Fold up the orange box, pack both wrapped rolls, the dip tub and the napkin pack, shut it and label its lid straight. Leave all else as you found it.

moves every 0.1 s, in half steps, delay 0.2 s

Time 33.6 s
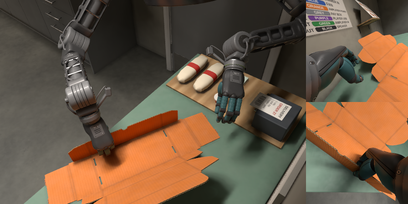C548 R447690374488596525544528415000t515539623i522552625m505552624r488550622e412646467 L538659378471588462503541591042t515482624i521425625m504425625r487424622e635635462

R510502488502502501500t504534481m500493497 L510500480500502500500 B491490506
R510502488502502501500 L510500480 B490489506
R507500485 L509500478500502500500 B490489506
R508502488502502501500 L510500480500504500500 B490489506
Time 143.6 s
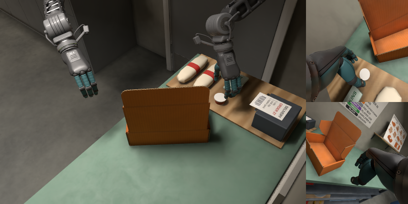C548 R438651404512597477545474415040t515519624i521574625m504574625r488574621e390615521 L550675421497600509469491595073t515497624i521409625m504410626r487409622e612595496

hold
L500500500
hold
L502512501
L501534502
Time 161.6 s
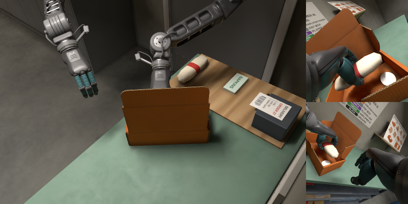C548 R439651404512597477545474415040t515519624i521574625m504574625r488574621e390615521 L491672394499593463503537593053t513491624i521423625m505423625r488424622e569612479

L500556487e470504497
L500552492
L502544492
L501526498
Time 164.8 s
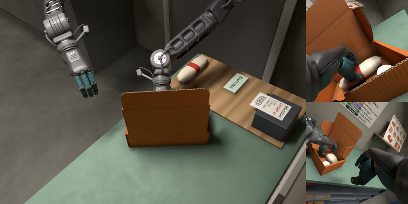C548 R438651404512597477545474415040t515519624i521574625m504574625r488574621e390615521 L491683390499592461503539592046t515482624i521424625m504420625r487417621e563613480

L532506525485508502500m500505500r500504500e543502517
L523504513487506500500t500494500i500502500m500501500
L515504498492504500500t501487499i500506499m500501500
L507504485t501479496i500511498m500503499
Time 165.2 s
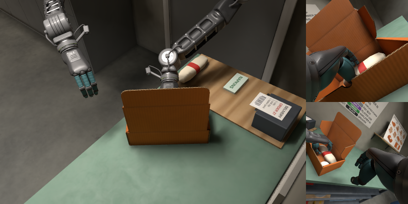C548 R439651404512597477545474415040t515519624i521574625m504574625r488574621e390615521 L497684394496588452507548587043t515484624i521427625m504426625r487425621e571614483

L503504478t499500500i500498500m500501500
L499502475499500502500
L499504475t499511502i500492501
L501502482t500506501i500497500
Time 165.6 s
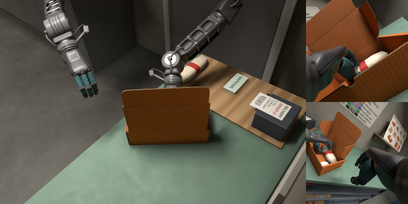C548 R439651404512597477545474415040t515519624i521574625m504574625r488574621e390615521 L498685390495587450508550586033t515476624i521429625m504427625r487426621e570614482

L500500492
Lt501501500i500501500
Lt501499500
Lt501502500i500497500m500497500r500497500
L498478508t501514499i500485500m500486500r500485500
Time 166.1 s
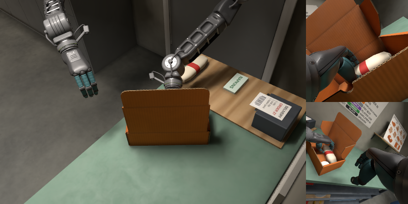C548 R439651404512597477545474415040t515519624i521574625m504574625r488574621e390615521 L498685388495587450508550586041t515483625i521427625m504427625r487426621e568613481

L497450516t501516499r500486500
L500448519t500509499
L504464516t499501500e528490498
L504474516504498499500
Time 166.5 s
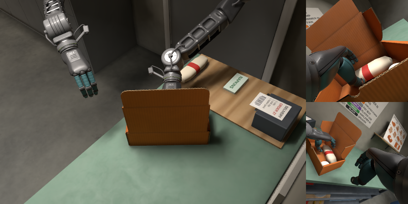C548 R439651404512597477545474415040t515519624i521574625m504574625r488574621e390615521 L498677390495587450508550586069t516497624i521413625m504413625r487413621e574612482

L505472516506496500500
L513464527515494500500t500499500
L523456541523490499500
L537458549528490498500
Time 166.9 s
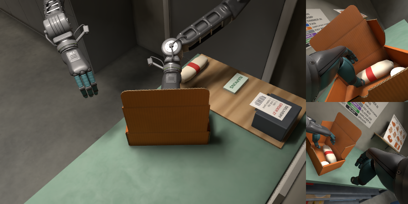C548 R438651404512597477545474415040t515519624i521574625m504574625r488574621e390615521 L500671395496590456505545589067t515495624i521412625m504413625r487412621e580610482

L548472555532492499500
L556482555534492500500e558472507
L560484556535492500500
L558486557532490499500
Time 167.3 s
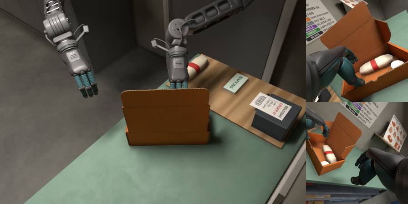C548 R439651405512597477545474415040t515519624i521574625m504574625r488574621e390615521 L510664407499597477499523597067t515494624i521412625m504413625r487412621e591606484

L550492563527488500500
L539496571518480501500
L532498581512474502500
L527500590508470500500e521504534
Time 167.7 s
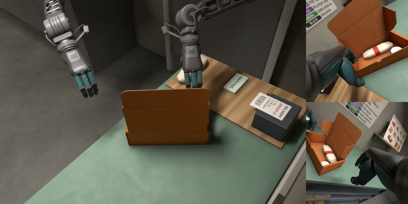C548 R439651404512597477545474415040t515519624i521574625m504574625r488574621e390615521 L520662422500600496489504599067t515494624i521412625m504413625r487412621e601602489

L525502596506466502500e517506534
L524502597506464502500e513510540
L524502599506464502500e510512543
L524502599506464500500e510512543
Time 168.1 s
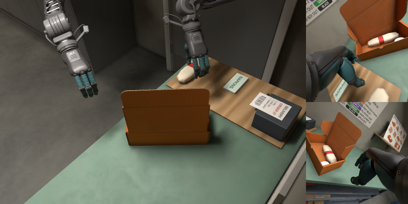C548 R439651404512597477545474415040t515519624i521574625m504574625r488574621e390615521 L526662442498600501466499594067t515494624i521412625m504413625r487412621e605603497

L526502598506464500500e510510543
L524504587506468502500e509508540
L518506570504474501500e506506535
L512510550502482501500e503506526
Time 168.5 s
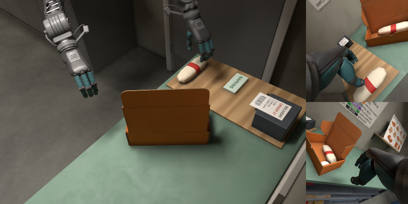C548 R439651404512597477545474415040t515519624i521574625m504574625r488574621e390615521 L532663463496600504443494582067t515494624i521412625m504413625r487412621e608605507

L506518533502488501500
L506536521502494499500
L503550509
L499540502500498500500
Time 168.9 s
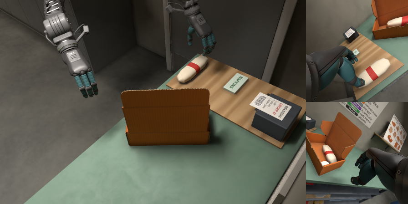C548 R439651404512597477545474415040t515519624i521574625m504574625r488574621e390615521 L534667472495600505435493576067t515494624i521412625m504413625r487412621e608606511

L500518500
hold
hold
L501522502t500502500i500499500m500498500r500498500
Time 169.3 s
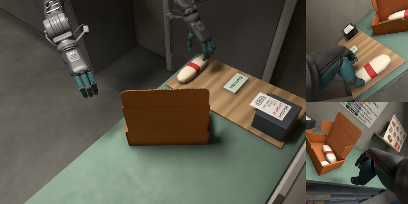C548 R439651404512597477545474415040t515519624i521574625m504574625r488574621e390615521 L534672472495600505434493575067t515494624i521412625m504413625r487412621e607607513

L503544505500498500500t500507500i500493500m500492500r500493500
L505550506r500493500
L502548501e492506500
L502546499
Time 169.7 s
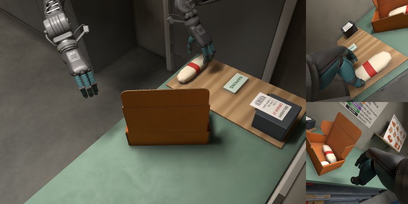C548 R439651404512597477545474415040t515519624i521574625m504574625r488574621e390615521 L534680473495600505433493574078t515499624i521407625m504406625r487406621e606609514

L500540500
L499524502
hold
hold
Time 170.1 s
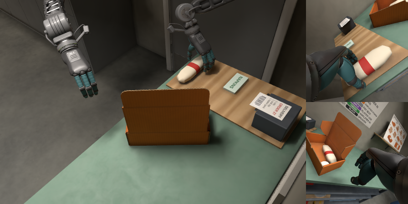C548 R438651405512597477545474415040t515519624i521574625m504574625r488574621e390615521 L534688473495600505433493574081t515501624i521405625m504405625r487405621e604610514

hold
Lt500493500i500507500m500506500r500507500
Lt500487500i500513500m500512500r500513500
Lt500487500i500513500m500512500r500513500
Lt500488500i500512500m500512500r500512500
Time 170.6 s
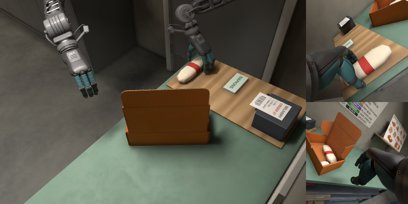C548 R439651404512597477545474415040t515519624i521574625m504574625r488574621e390615521 L534688473495600505433493574074t515498624i521409625m504408625r487409621e604610514

Lt500499500i501500500m500499500r500504500
Lt501493500i500503500m500498500
Lt501484498i500507499m500500499
Lt501480497i499511499m500504499
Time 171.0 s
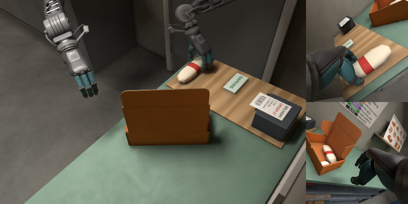C548 R439651404512597477545474415040t515519624i521574625m504574625r488574621e390615521 L534688473495600505433493574057t515489624i521418625m504418625r487421621e604610514

Lt501483498
Lt502480497i499517498m500508500r500505500
Li500517498
Lt502479497r500503500
Lr500503500
L500494500
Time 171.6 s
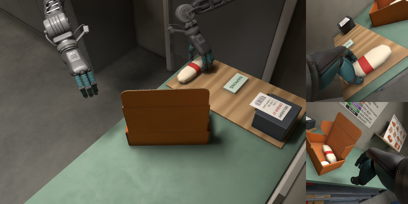C548 R439651404512597477545474415040t515519624i521574625m504574625r488574621e390615521 L534688473495600505434493574052t515486624i521419625m504420625r487422622e604610514

L500460500
L498420499
L498402499e519480487
L498406499
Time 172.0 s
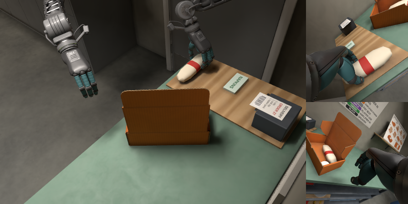C548 R439651404512597477545474415040t515519624i521574625m504574625r488574621e390615521 L534679473495600505433493574052t515487624i521419625m504420625r487423622e606609514

L497428495
L498452493500502500500
L495468484500506500500
L494476473498510499500
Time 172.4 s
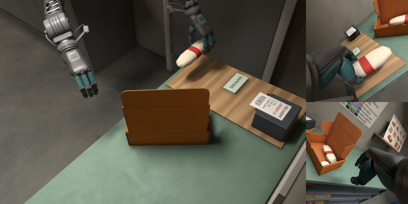C548 R439651404512597477545474415040t515519624i521574625m504574625r488574621e390615521 L534663472495600505434493575052t515487624i521419625m504420625r487423622e608606511

L488488450498518499500
L484498428496526499500e495492461
L480502410496532499500e493490454
L478502401494536498500e493488456
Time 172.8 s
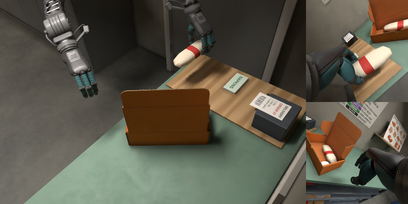C548 R439651405512597477545474415040t515519624i521574625m504574625r488574621e390615521 L532661462497600504444495583052t515487624i521419625m504420625r487423622e608605506

L477502399494536500500e491488460
L477504399494536500500e490488459
L479504399494536498500e488488459
L479504397494538498500e485488460
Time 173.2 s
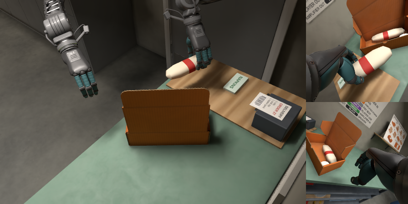C548 R439651404512597477545474415040t515519624i521574625m504574625r488574621e390615521 L527661440499600501468499595052t515487624i521419625m504420625r487423622e605602496

L475504396496538501500e481488459
L471504397496536501500e476490455
L465506397499534502500e465492450
L462508405504532501500
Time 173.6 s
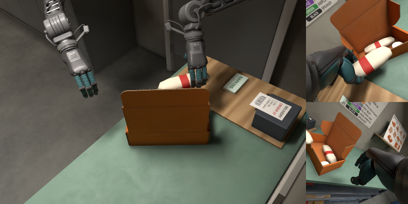C548 R439651404512597477545474415040t515519624i521574625m504574625r488574621e390615521 L521663417501600498496502600052t515487624i521419625m504420625r487423622e601600487

L471506430504522501500t501477496i499515498r501503499
L483510459506512502500
L492522477510506501500
L493532481515502498500
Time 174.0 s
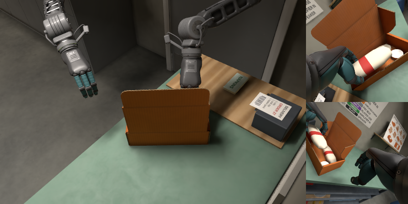C548 R439651404512597477545474415040t515519624i521574625m504574625r488574621e390615521 L515664402500600502513498599052t515487624i521419625m504420625r487423621e593599478

L495548482521500498500
L499560483526500497500
L502564488520500496500
L499562496513500498500
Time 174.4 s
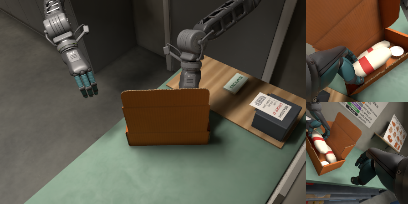C548 R439651404512597477545474415040t515519624i521574625m504574625r488574621e390615521 L514675399502598518514482597052t515487624i521419625m504420625r488423621e584601473

L500556500508500500500
L501546502504500499500
L502526501
hold
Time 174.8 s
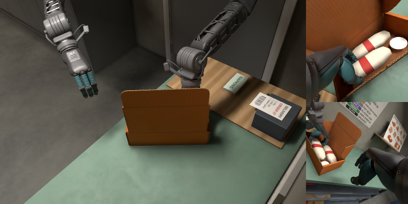C548 R439651404512597477545474415040t515519624i521574625m504574625r488574621e390615521 L514687399504597525514474596052t515487624i521420625m504420625r488423621e577603472

L500504500
hold
Lt500483498i500510499m501504499r500501500
Lt500494500i500503500m500501500
Lt500501500i500499500m500499500r500499500
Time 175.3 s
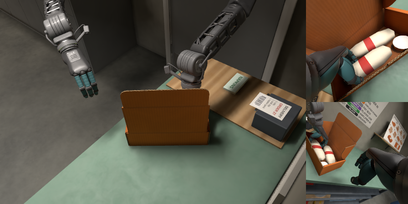C548 R439651404512597477545474415040t515519624i521574625m504574625r488574621e390615521 L514688399504597525514475596052t515487624i520420625m504420625r488423621e576604473

Lt500503500i500496500m500496500r500497500
L499502502t500504500i500494500m500494500r500494500
Lt501505500i500492500m500494500r500492500
Li501491499m500495500
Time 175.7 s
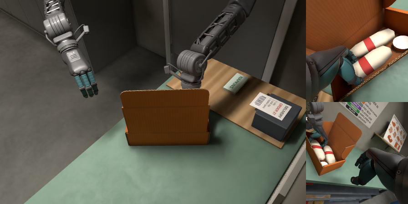C548 R439651404512597477545474415040t515519624i521574625m504574625r488574621e390615521 L514688399504597525514475596056t514489625i520419626m504417625r487420621e577604473

Lt501506499i501491499
Li501490499m501497500
L498502499502500501500t500507499i501489499
Lt500508500i501489499
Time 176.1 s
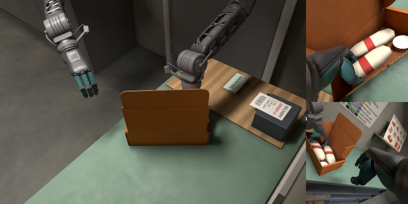C548 R439651404512597477545474415040t515519624i521574625m504574625r488574621e390615521 L514688399504597525514475596058t515489624i521418626m504413625r487414621e577604473

Lt500509500i501489499
Li501488499
Lt500510499i501487499
Lt500511499i501487498
Lt499512499i501487498m501500500
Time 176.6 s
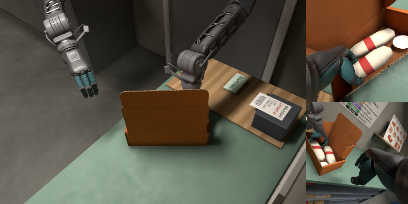C548 R439651404512597477545474415040t515519624i521574625m504574625r488574621e390615521 L514688399503597525514474596059t516489625i521417626m504413625r487414621e577604473

L498498501t499512499i500486498m500501500
L495482503t499513499
L493464502i500485498e513486491
L496470499t499514499m500501500
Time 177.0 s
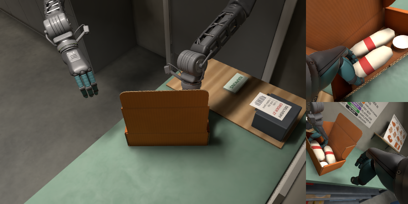C548 R439651404512597477545474415040t515519624i521574625m504574625r488574621e390615521 L514687399503597526514474596060t515489624i521416626m504413625r487414621e577603473

L498488499t500510499i501494499
Lt500506499i501498500
Lt500505499i501499500
Lt500504499i500501500
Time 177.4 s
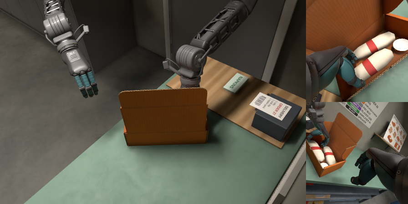C548 R439651404512597477545474415040t515519624i521574625m504574625r488574621e390615521 L513682399503597526514474596072t515497624i521406624m504414625r487414621e579602472

Lt500503500i500502501
L499502502t500502500i500503501
L501502502t500501500i500503501
Lt500499500i500504500
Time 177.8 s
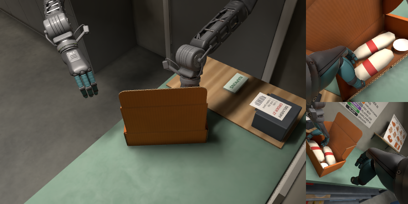C548 R439651404512597477545474415040t515519624i521574625m504574625r488574621e390615521 L513682399503597526514474596072t515498624i521408625m504414625r487414621e578602472

L501502502t500498500i500504500
hold
Lt501498500
hold
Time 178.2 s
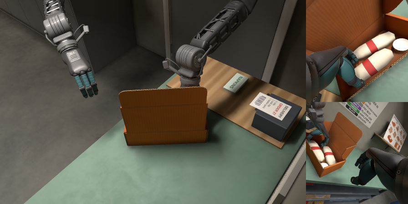C548 R439651404512597477545474415040t515519624i521574625m504574625r488574621e390615521 L513683399503597526514474595067t515496624i521413625m504414625r487414621e579602472

L495482503494498500500i500499500m500499500r500498500
L487448509485494502500
L487430515479494502500
L495432517476496503500t499501500m500499500
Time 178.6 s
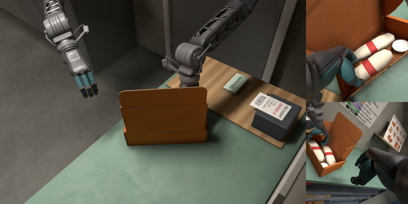C548 R439651404512597477545474415040t515519624i521574625m504574625r488574621e390615521 L512678400502598521512479597065t516493624i521413625m504413625r487413621e581602473

L502452521479498502500
L507470525485496502500
L516480543489488501500
L531480568488480498500e548498540
